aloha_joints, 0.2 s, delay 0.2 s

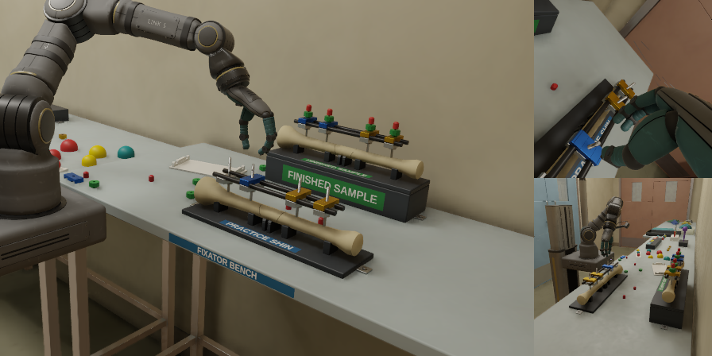R joints -36 45 -97 108 30 47 25, 358 -316 169, 0 0 -100, 1 -100 0, 30, tips 12 18 105, 20 61 105, 5 61 105. Torso joints 528. Base. Camera -409 -929 423, 76 57 -31, 62 -78 7
[-0.624, 0.777, -1.686, 1.891, 0.520, 0.816, 0.431, 0.37, 0.012, 0.018, 0.105, 0.020, 0.061, 0.105, 0.005, 0.061, 0.105, 0.528, 0.000, 0.000, 0.000]

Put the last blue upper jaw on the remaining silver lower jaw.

[-0.615, 0.775, -1.678, 1.888, 0.521, 0.814, 0.429, 0.38, 0.013, 0.017, 0.105, 0.020, 0.061, 0.105, 0.005, 0.061, 0.105, 0.528, -0.002, -0.023, 0.000]
